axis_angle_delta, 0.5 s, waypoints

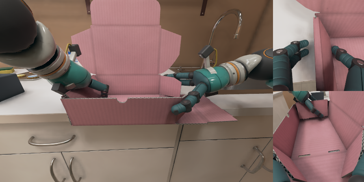R 454 -94 959, 13 94 -32, 99 -14 -1, 126, tips 0 -95 131, 12 91 136, -12 95 133. L 497 123 934, 69 -10 -72, -13 -99 1, 51, tips 0 38 145, 12 -30 147, -12 -30 146. Base. Head -3 24. Camera 200 -5 1073, 92 -4 -40, -5 -100 0

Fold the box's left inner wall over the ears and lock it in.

right position: 0.1 0.8 -0.1; rotation: -0.27 0.32 0.91 0.5; thumb: 0.0 0.0 0.1; index: 0.0 -0.7 0.4; middle: 0.0 0.0 -0.1
left position: 0.1 0.1 -0.7; rotation: 0.20 -0.93 0.29 1.0; gripper: 5.0; thumb: 0.0 -0.1 0.0; index: 0.0 -0.1 0.0; middle: 0.0 0.0 0.0
base: 0.0 0.0 0.0
